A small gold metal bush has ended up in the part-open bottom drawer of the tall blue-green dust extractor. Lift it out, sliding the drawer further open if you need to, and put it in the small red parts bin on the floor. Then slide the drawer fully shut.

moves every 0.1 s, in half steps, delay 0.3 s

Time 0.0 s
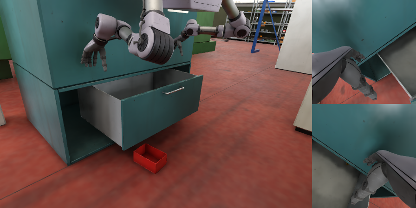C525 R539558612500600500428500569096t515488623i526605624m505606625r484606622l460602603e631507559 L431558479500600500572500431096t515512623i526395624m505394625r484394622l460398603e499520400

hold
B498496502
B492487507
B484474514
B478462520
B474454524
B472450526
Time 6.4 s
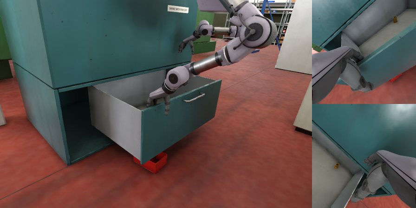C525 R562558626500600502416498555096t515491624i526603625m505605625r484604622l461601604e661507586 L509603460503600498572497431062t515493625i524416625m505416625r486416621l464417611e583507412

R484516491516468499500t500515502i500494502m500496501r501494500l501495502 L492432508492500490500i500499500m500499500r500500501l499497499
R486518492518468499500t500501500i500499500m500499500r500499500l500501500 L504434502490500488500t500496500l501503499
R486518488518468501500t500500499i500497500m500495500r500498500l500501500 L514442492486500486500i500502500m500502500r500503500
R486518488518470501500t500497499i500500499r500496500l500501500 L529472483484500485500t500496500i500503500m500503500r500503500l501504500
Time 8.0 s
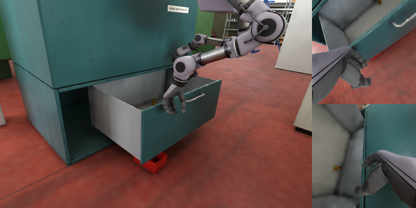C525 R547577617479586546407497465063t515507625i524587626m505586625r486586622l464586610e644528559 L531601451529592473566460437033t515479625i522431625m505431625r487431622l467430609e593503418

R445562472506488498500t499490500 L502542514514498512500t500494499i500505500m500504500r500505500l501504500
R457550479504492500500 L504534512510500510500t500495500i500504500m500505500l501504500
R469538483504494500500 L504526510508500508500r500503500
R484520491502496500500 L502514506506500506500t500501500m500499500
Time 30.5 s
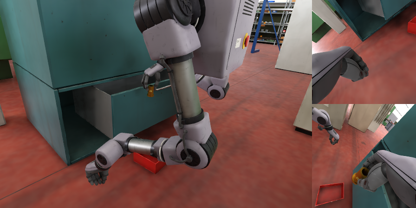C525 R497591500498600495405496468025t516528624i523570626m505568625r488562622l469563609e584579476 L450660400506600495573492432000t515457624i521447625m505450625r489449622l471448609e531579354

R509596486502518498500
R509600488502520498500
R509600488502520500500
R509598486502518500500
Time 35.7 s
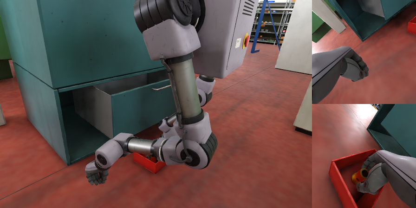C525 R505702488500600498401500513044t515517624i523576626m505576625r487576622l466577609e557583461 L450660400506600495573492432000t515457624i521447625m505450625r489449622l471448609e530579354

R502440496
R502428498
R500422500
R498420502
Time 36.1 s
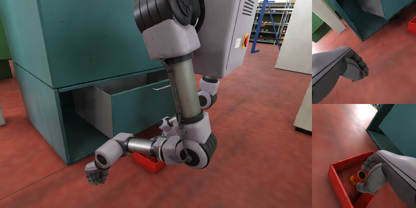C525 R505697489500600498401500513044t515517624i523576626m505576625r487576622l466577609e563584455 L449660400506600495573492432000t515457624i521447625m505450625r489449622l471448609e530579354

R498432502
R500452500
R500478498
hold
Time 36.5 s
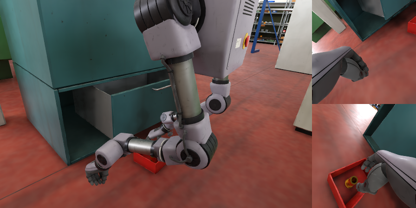C525 R505680488500600498401500513044t515517624i523576626m505576625r487576622l466577609e575583444 L450660400507600495573492432000t515457624i521447625m505450625r489449622l471448609e530579354

hold
hold
hold
R498488508500506500500t500502500i500498500m500498500r500497500l500499500
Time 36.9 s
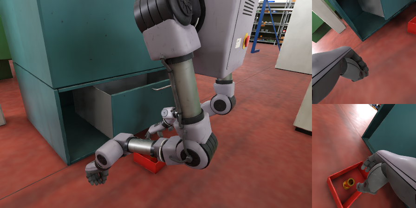C525 R505674488500600498401500513044t515517624i523576626m505576625r487576622l466577609e578582441 L450660400506600495573492432000t515457624i521447625m505450625r489449622l471448609e530579354

R493474514500512498500t500504500i500497500m500499500r500496500l501496500
R491466518500514498500t501518497i499490498m500495499r500495500l501495500
R491462522500516498500t500502500i500497500m500498500l500498500
R489456525500520498500t500501500i500496500m500496500r500496500l501497500
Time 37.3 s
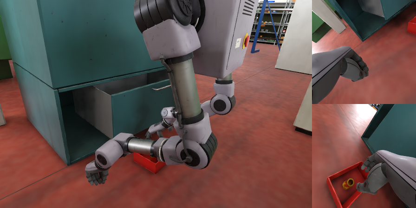C525 R505673489500600498401500515043t515517624i523575626m505576625r487576622l466577609e578582441 L450660400506600495573492432000t515457624i521447625m505450625r489449622l471448609e530579354

R487450527502522498500t500499502i500498501m500496501r500495500l501495500
R487446527502522498500t500502501i500496500m500496500r500495500
R489446527500522500500t500503500i500495500m500495500r500495500l501495500
R487444529500522498500t500505500i500496500m500495500r500496500l501495500
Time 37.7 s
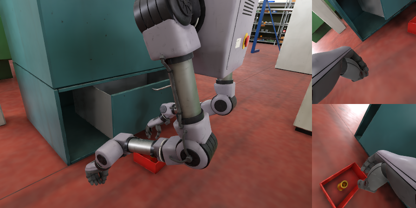C525 R503664494501600497404502528031t515525624i523570625m505572625r487571622l467573609e578582439 L450660400506600495573492432000t515457624i521447625m505450625r489449622l471448609e530579354

R487444531500522498500t500505500i500495500m500495500r500496500l501495500
R486442533502522498500t500504500i500496500m500495500r500496499l501495500
R486442531502520498500t500504500i500495500m500495500r500495499l501496500
R487450527500518498500t500505500i500496500m500495500r500496500l501496500
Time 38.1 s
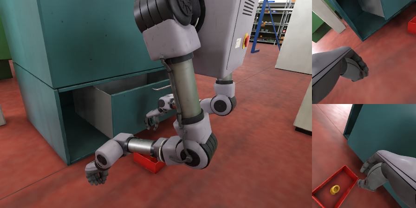C525 R500652500502600498410503543022t515528624i522564625m505566625r488564622l468566609e577581438 L450660400506600495573492432000t515457624i521447625m505450625r489449622l471448609e530579354

R489454524500516498500t500505500i500495500m500495500r500496500l501496500
R491460522500514498500t500505500i499494500m500495500r500496500l501495500
R491468518500512500500t500505500i499494500m500495500r500495500l501494500
R496482510t500505500i500495500m500495500r500495500l501495500
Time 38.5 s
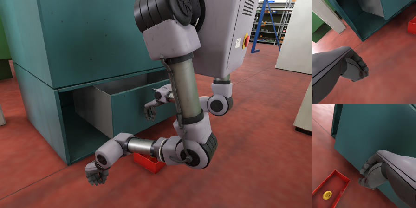C525 R497640506503600498418503557011t515533625i521559626m505560625r488559621l469560609e573582438 L450660400506600495573492432000t515457624i521447625m505450625r489449622l471448609e530579354

Rt500505500m500495500r500496500
Rt501509497i499493498m500497499r500497500
Rt503523490i499487494m500494497
Rt502521491
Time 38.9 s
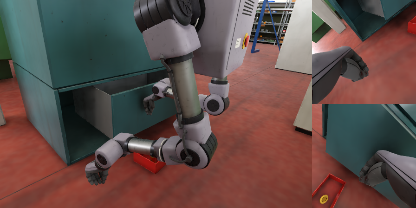C525 R495633510503600497423504564000t515539625i521552626m505554626r489554622l471554610e570582439 L449660400506600495573492432000t515457624i521447625m505450625r489449622l471448609e530579354

Rt502515494i499491496m500496498
R498500502t501504498i500496498m500499499
R485500513t501501499i500497499m500499500
R471500527t501501499i500497499m500499500
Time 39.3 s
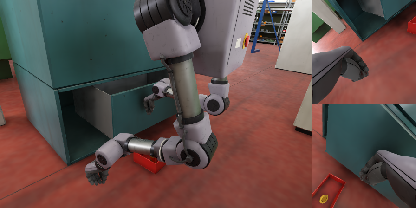C525 R496633510503600498423504564000t514544623i521551626m505551625r489551622l471553610e570582440 L450660400506600495573492432000t515457624i521447625m505450625r489449622l471448609e530579354

R462498534
R460498538502502500500
R456500542
R443498553500504500500t500503499
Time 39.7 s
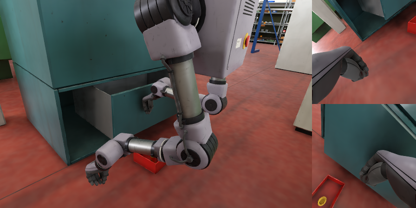C525 R493633513503600497423504564000t515542623i521552626m505551625r489551622l471552610e567583443 L450661399506600495573492432000t515457624i521447625m505450625r489449622l471448609e530579354

R429496569498504500500
R418494580498504500500
R418494580498504500500
R424494575500504498500
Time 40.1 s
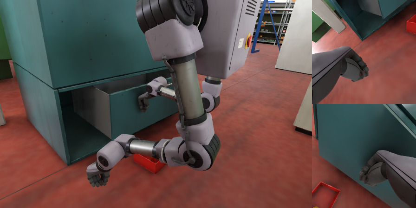C525 R485634519502600499424502565000t515542623i521552626m505549625r489551622l471552610e560583450 L452661398507600494573491432000t515457624i521447625m505450625r489449622l471448609e531579354

R435492567
R443492559498502500500
R447492554
R454492548
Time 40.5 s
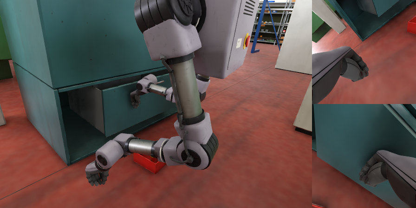C525 R470634533500600500426500567000t515541624i521552626m505548624r489551622l471552610e547581463 L450661399506600494573492432000t515457624i521447625m505450625r489449622l471448609e530579354

R460492542498502498500
R466492536
R470492535
R466490536498500498500m500503501
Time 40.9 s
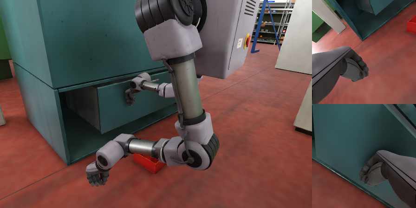C525 R462634542500600501427499568000t515541624i521552626m505548624r489551622l471552610e537577471 L451661398507600494573491433000t515457624i521447625m505450625r489449622l471448609e531579354

R466490538t501503499
Rm500504501
Ri500497499
hold
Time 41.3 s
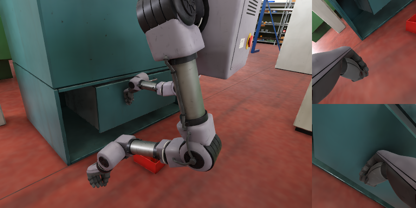C525 R459635544499600502428497569000t515541624i521551626m505547624r489551622l471552610e534575474 L452661397507600494573491432000t515457624i521447625m505450625r489449622l471448609e531579354

R470488535
R485488519t500502499i500500499m500508502r500502500l500502500
R504488502490496492500t500500499i500501500
R525490481t500495499i501506500m500511501r499506500l499505500
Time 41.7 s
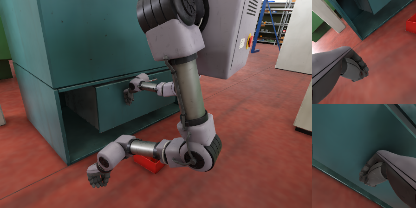C525 R459635544497600504428495569000t515540624i521551625m505545624r489551622l471552610e534575474 L452661397507600494573491433000t515457624i521447625m505450625r489449622l471448609e530579354

R546494458492496494500t500497500i500503500m500509501r500503500l499503500
R563502439t500495501i501506500m500508501r500505500l499505500
R569504433496496496500t500496501r500504500l499504500
R563504439496496496500t500494500i501507500m500506500r499507500l499506500
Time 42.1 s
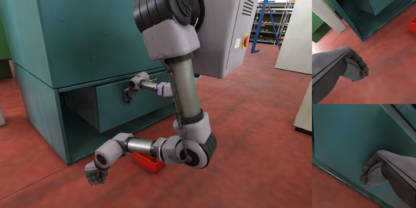C525 R461633543499600502427498568000t515539623i521553625m505552625r489553622l470555609e539578470 L449660400506600495573492432000t515457624i521447625m505450625r489449622l471448609e530579355

R555500449498496498500t500498500i500503500m500502500r500503500l500502500
R548498454498496498500t500496500i500505500m500504500r500505500l499504500
R544500458t500498500i500502500m500502500r500502500
R538502464498498500500t500495501i501505501m500505500r500506500l499506500
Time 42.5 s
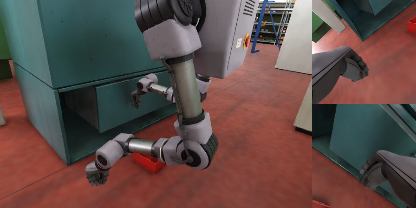C525 R475633529502600499425502566011t515533624i522559625m505560626r488559622l469561609e551582459 L450661399507600494573491432000t515457624i521447625m505450625r489449622l471448609e530579354

R531502469498498500500t500493501i501508501m500507500r499507500l498507500
R517500483t500491500i501510500m500509500r499509500l498509500
Rt500493500
hold
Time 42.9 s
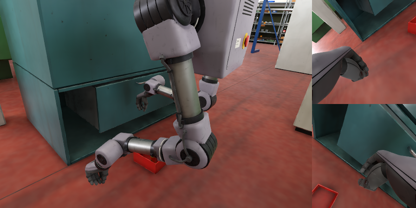C525 R485633520502600498424503564019t515529624i522564625m505564625r488564622l468565610e561583450 L450660400506600495573492432000t515457624i521447625m505450625r489449622l471448609e530579354

Ri500501500
Ll500499500
Rt500497500i500503500m500503500r500503500l499503500 Lt500503500i500497500m500495500r500495500l499494501
Lt499515501i501486501m500483502r499489500l497485501
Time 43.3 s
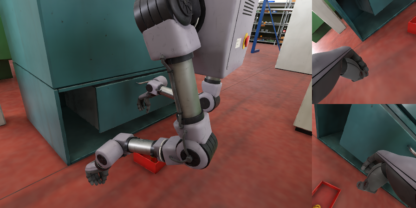C525 R487633518503600498423503564037t515521624i523573625m505573625r487573622l466574610e563583448 L449660400506600495573492432000t515457624i521447625m505450625r489449622l471448609e530579354

Rr500503500 Lt499524501i502477501m500481501r498478500l496482500
R500500502 Lt500521500i502481500m500481499r498483500l496482499
Lm500488498
Lm500493499r499493500l499494499
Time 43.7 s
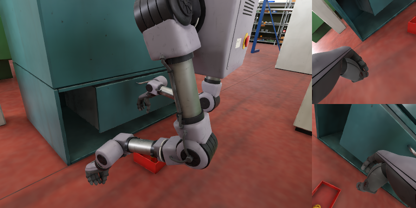C525 R487633518503600498423504564041t515518624i523575625m505575625r487575622l466576610e563583448 L450660400506600495573492432003t514461624i521443625m505444626r488444622l470442610e530579354

Lt501502500
Lr500497500l500499500
hold
hold
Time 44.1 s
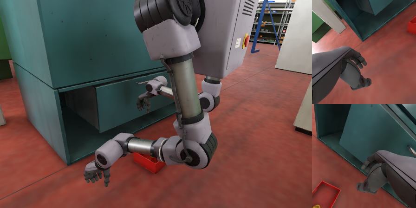C525 R487633518503600498423503564043t515518624i523576625m505576625r487576622l466577610e563583448 L450660400506600495573492432042t514482624i523424625m505425625r487427622l466424609e530579354

hold
hold
hold
hold
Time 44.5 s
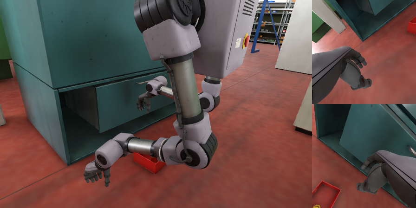C525 R487633518503600498423503564043t515518624i523576625m505576625r487576622l466577610e563583448 L450660400506600495573492432044t515483624i523424625m505424625r487424622l466423609e530579354

hold
hold
hold
hold
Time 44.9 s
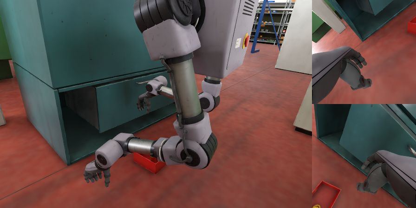C525 R487633518503600498423504564043t515518624i523576625m505576625r487576622l466577610e563583448 L450660400506600495573492432044t515483624i523424625m505424625r487424622l466423609e530579354

done
